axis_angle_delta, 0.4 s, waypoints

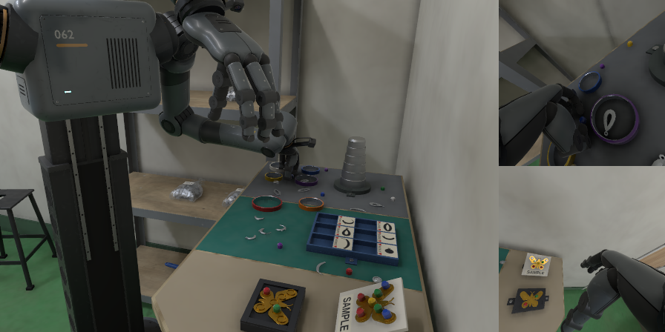R 586 16 333, 0 0 -100, 100 0 0, 96, tips 17 -13 122, 29 106 123, 6 107 125, -18 107 121. L 174 546 -1, 0 0 -100, 59 -81 0, 9, tips 17 -29 107, 26 -64 109, 6 -44 75, -13 -40 67. Base. Camera 972 -285 440, -73 60 -33, 63 77 1

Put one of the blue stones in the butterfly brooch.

right position: 0.0 0.1 0.0
left position: 0.0 0.0 -0.2; rotation: -0.86 0.50 -0.05 0.2; gripper: 0.1; thumb: 0.0 -0.4 0.0; index: 0.0 0.8 0.0; middle: 0.0 0.0 0.0; ring: 0.0 0.0 0.0
base: 0.0 0.0 0.0
